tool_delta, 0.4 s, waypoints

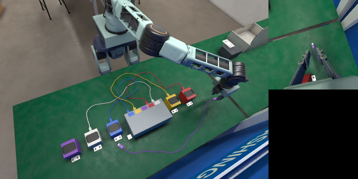R 511 688 381, 31 94 14, 42 0 -91, 27. Base. Camera 764, 4 86 51, 100 -5 0

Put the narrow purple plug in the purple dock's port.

R505500542500500501500 B500500500
